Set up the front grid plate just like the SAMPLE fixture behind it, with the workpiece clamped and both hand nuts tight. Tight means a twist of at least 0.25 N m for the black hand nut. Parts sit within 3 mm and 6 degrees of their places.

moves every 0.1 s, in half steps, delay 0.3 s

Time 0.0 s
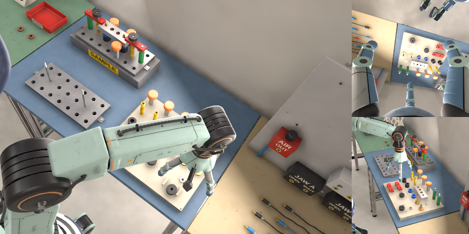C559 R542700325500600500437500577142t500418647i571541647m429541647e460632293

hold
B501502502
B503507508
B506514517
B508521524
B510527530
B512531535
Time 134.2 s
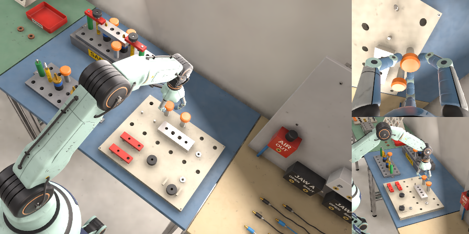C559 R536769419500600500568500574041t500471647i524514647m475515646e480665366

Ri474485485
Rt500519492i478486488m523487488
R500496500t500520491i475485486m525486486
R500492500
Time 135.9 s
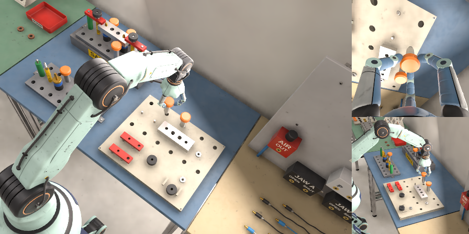C559 R533761420500600500569500572037t500473646i522513646m477514646e477662364

R398490523500522500500i476484486m525485486
R397494521500522500500
R397496521500522500500
R398496523500520503500
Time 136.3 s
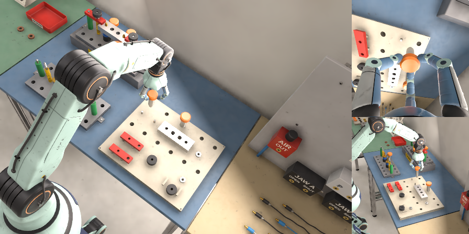C559 R514757424500600500578500562037t500473646i522513646m477514646e468654363

R396496522500520503500
R397496521498522501500
R397498521500522500500
R398500523501522502500
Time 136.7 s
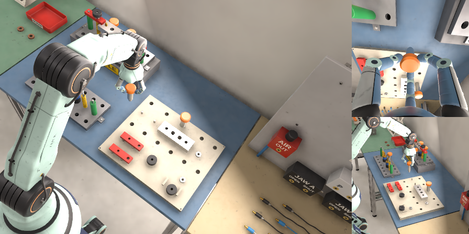C559 R492756429500600499587500549037t500473646i522513646m477514646e457649363

R400502521500522503500
R402504520500520503500
R402508520500520500500
R412516518500518500500
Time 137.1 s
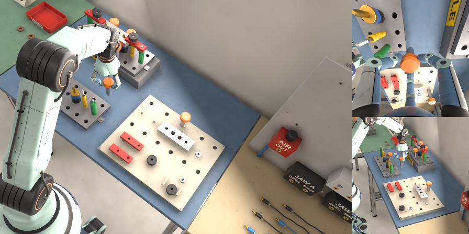C559 R469756434500600499594500533037t500473646i522513646m477514646e449646363

R432524514501514502500
R460526509501508502500
R482522505
R494514502
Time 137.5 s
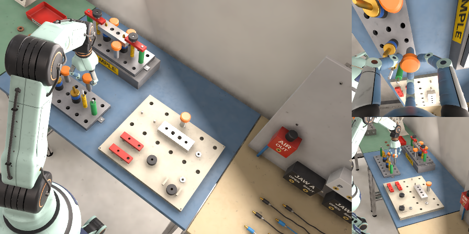C559 R449759438501600498598500520037t500473646i522513646m477514646e441647366

hold
hold
hold
R502500499500502500500
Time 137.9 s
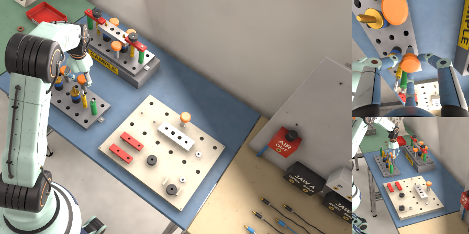C559 R445763439500600499599500517037t500473646i522513646m477514646e440649369

R500504497
R500512497
R500520500
R500518500
R500514500
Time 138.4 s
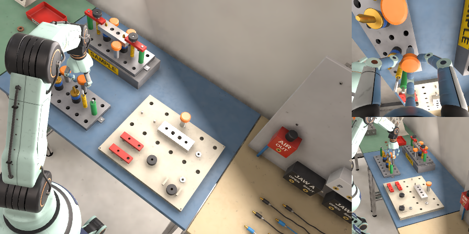C559 R445763438500600499599500516037t500473646i522513646m477514646e440649369

R500514500
R500516500
R500512500
R500506500
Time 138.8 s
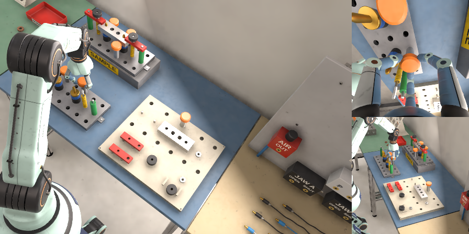C559 R445767438500600499599500516037t500473646i522513646m477514646e440650371

hold
hold
R500502500t500511496i487492494m513492494
Rt500499500i499500500m501500500
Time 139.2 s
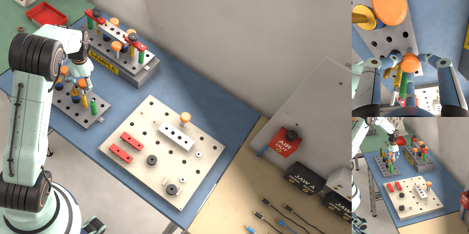C559 R445770438500600499599500516037t500473646i522513646m477514646e440651372

Rt500498500i502501500m498501500
Rt500496500i503502500m497502500
Rt500494500i507504500m495503500
Rt500494500i507504500m494503500
Rt500497500i505502500m496502500
Ri502501500
R500486500
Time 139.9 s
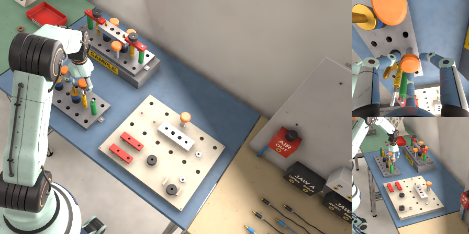C559 R445770438500600499599500516049t500467646i528516646m472516646e440651372

R502464499
R510438498500504500500
R524418493500508500500
R542412487500516500500
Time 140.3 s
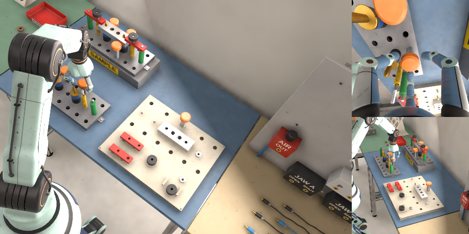C559 R445768438500600499599500516055t500465646i531518646m469518646e440651371

R561422482500524500500
R575434479500530500500
R585452474500532500500
R590468475500534500500
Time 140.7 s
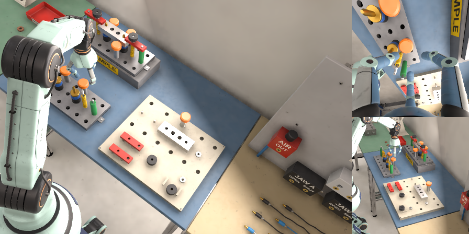C559 R452751436500600500600500508055t500465646i531518646m469518646e441645363

R592480474499536498500
R592488474499536498500
R592490474499536498500
R592492474499534498500
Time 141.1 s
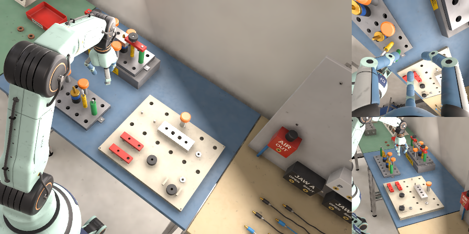C559 R471741431499600500598501482055t500465646i531518646m469518646e445641356

R594494473500536500500
R592496472500536500500
R594494473499536498500
R592494474499536498500
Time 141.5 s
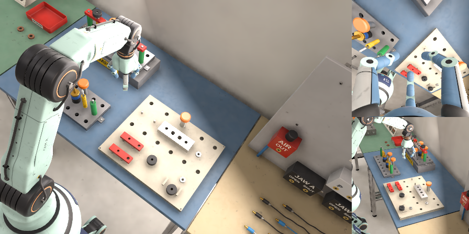C559 R491739425499600500590501457055t500465646i531518646m469518646e452642355

R592494474499536498500
R594496473499534498500
R594498473500534497500
R594504473500536497500
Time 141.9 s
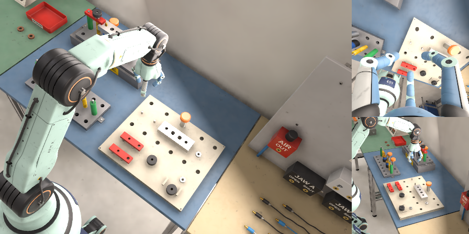C559 R511738419499600500575501434055t500465646i531518646m469518646e459645355

R592512474499536498500
R588528475500534500500
R586546476502534499500
R575564479500528497500
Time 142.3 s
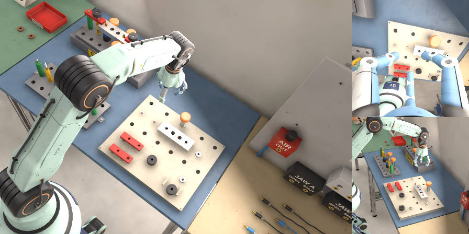C559 R532738413499600500555500416055t500465646i531518646m469518646e469650356

R556580485499520498500
R536586492499514498500
R519578496
R506562498500502497500
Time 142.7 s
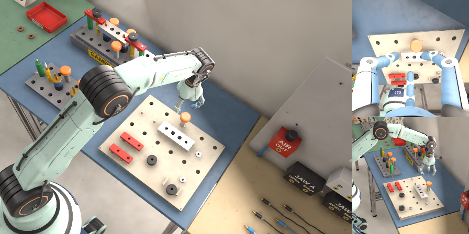C559 R549749408499600500534500406055t500465646i531518646m469518646e481660357

R502546499
R500532500
R498522501
R498514501
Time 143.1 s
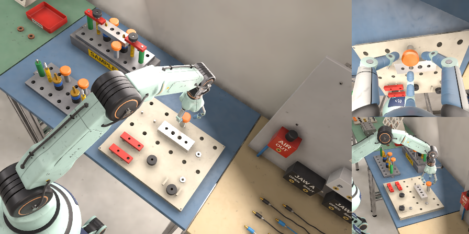C559 R553765407500600500529500404055t500465646i531518646m469518646e487668360

hold
hold
hold
Rt500504500i496498500m503498500
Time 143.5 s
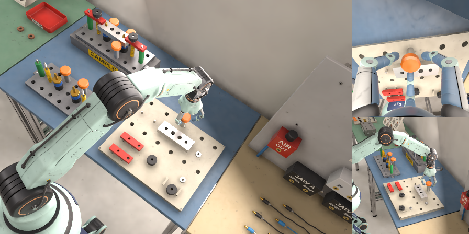C559 R553769407500600500529500404055t500465646i531518646m469518646e488669361

hold
Rt500504500i496498500m503498500
Rt500504500i496498500m503498500
Ri496498500m503498500
Rt500504500i496498500m503498500
Rt500504500i496498500m503498500
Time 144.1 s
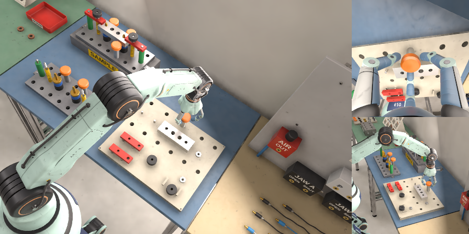C559 R553769407500600500529500404047t500469646i527516646m472516646e488669361

Rt500499500i499499500m500500501
Rt500507498i489493496m510494497
Rt500515494i480488490m520489491
Rt500521491i474485485m526485485
Rt500517492i477487488m523488488
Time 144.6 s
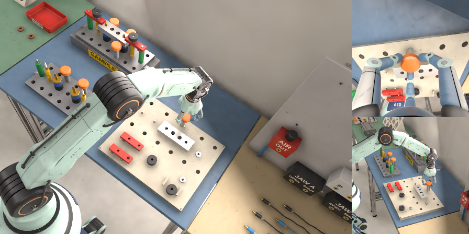C559 R553769407500600500529500404041t500472646i524515647m474515647e488669361

Rt500514494i481489491m519490491
Rt500516493i478488489m521489489
R500496500t500518492i476487487m524487487
R500492500t500519492i475486486m525486487
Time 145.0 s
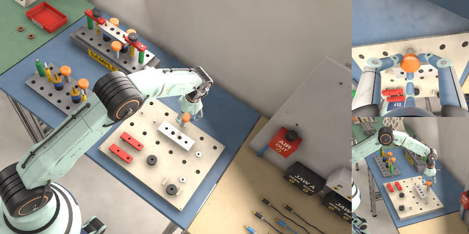C559 R553769407500600500529500404037t500474646i523513646m476513646e488669361

R500484500
R500474500m525486486
R500472500
R499476498
R499484498
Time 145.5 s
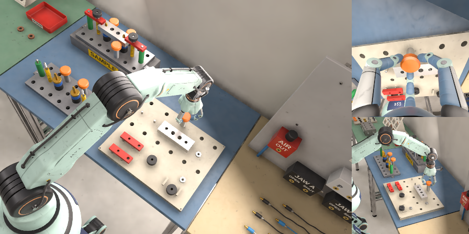C559 R553768407500600500529500404037t500474646i523513646m476513646e488669361

hold
hold
hold
R496476501
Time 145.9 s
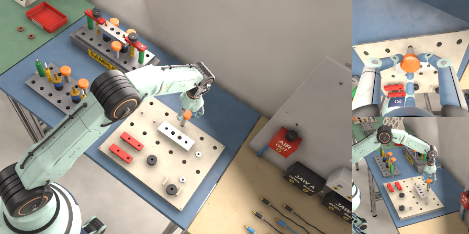C559 R553763407500600500529500404037t500474646i523513646m476513646e487667360

R484452502
R458436503
R435434504
R419442506
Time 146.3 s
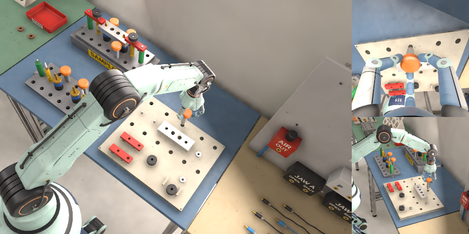C559 R552759407500600500529500404037t500474646i523513646m476513646e486666359

R406452510
R401462509
R400468507500500503500
R395472508
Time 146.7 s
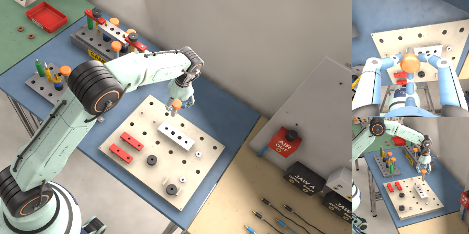C559 R537747408501600500530500404037t500474646i523513646m476513646e476655356

R399478510
R396478509
R396478509
R395478508
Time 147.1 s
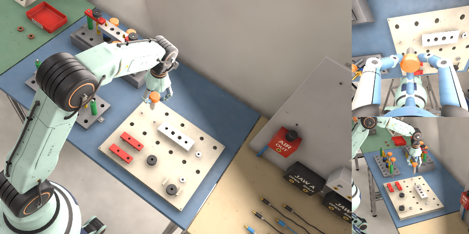C559 R515740410500600500530500404037t500474646i523513646m476513646e462644351

R396478509
R396478509m526487486
R396478509
R399478510
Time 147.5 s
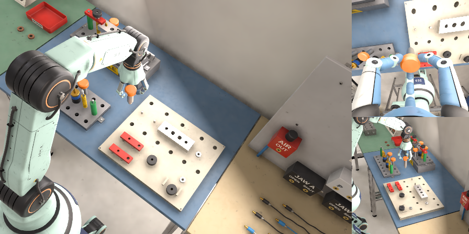C559 R493735412500600500530500404037t500474646i523513646m476513646e450638346

R396480509
R398484508
R396490509
R398504511
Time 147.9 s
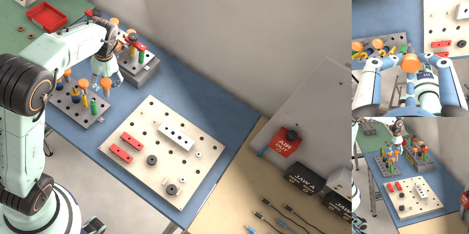C559 R470731415501600500530500404037t500474646i523513646m476513646e442634340

R402524510
R411548509
R425570509
R446586506
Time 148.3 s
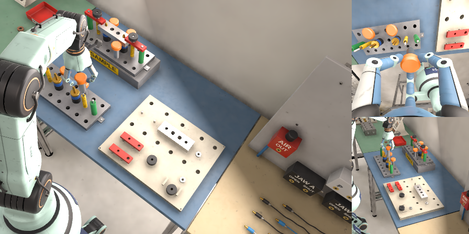C559 R448730417501600500530500404037t500474646i523513646m476513646e437633337

R465592505
R480590502
R491578501
R496556501
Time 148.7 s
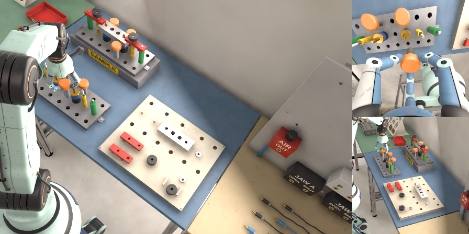C559 R433746418500600499530499405037t500474646i523513646m476513646e435635344

R499538498i474487486
R500518500
hold
hold
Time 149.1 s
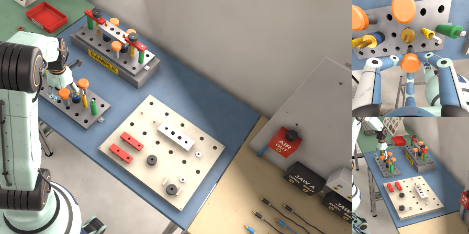C559 R431761418500600499530499405037t500474646i523513646m476513646e435639354

R500500500
R500504497501500502500
R500512497
R500518500
R500518500
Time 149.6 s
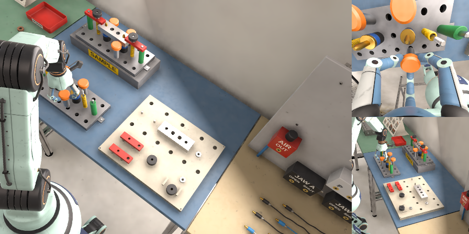C559 R431763418500600500530500404037t500474646i523513646m476513646e435639355

R500514500
R500514500
R500514500
R500512500
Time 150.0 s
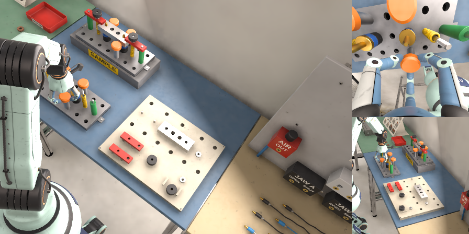C559 R431767418499600500530500404037t500474646i523513646m476513646e435641357

R500506500
R500502500
hold
hold
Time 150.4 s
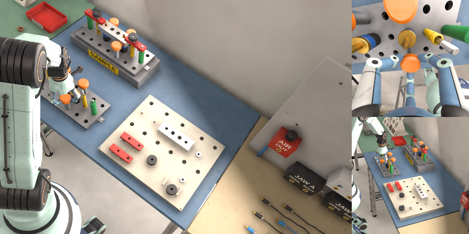C559 R431770418499600500530500404037t500474646i523513646m476513646e435642359

R500502500t500510496i486493494m514493494
Rt500500499i499500500m501500500
Rt500498500i502501500m498501500
Rt500496500i503502500m497502500
Rt500490501i510505500m492505500
Rt500476501i520511500m480512500
Ri518510500m483510500
Rt500487500i512507500
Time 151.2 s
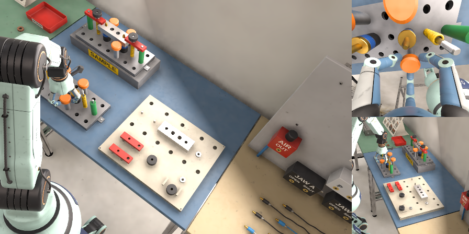C559 R431770418499600500530501404044t500470646i526515646m473515646e435642359

hold
hold
R500486500
R502464499
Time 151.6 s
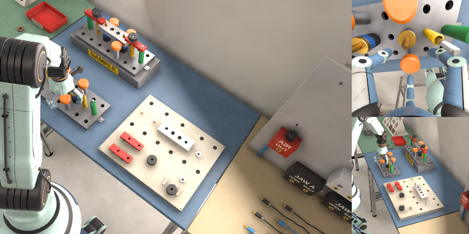C559 R431770418499600500530501404087t500448647i544525647m456526646e435642360

R514444495500504500500
R531428493500508500500
R554430486500512500500
R577448480500518500500
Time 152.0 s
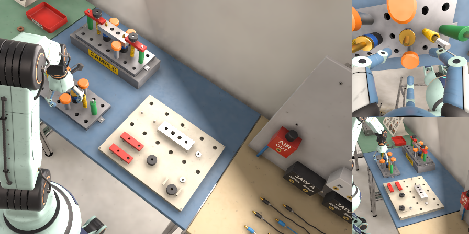C559 R431765418499600500529501404088t500448647i545526647m455526646e435640357

R593470479499522498500
R599490477499524498500
R599506477499526498500
R599514477499524498500
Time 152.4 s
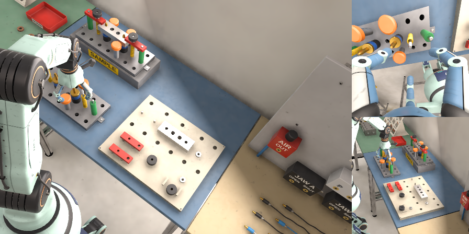C559 R442752415499600501521501402088t500448647i545526647m455526646e438636346

R600520476499524498500
R599522477499524498500
R599522477499524498500
R599522477499524498500
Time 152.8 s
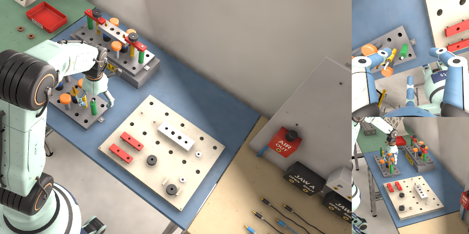C559 R466753409499600501500501400088t500448647i545526647m455526646e442636344

R600524476499524498500
R600524476499524498500
R599522477500524497500
R602524477500524497500
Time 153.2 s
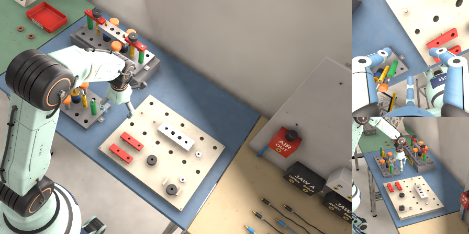C559 R485757405499600501484500401088t500448647i545526647m455526646e450638347

R599524477499524498500
R599526477499524498500
R597528478498524497500
R594530478499522498500
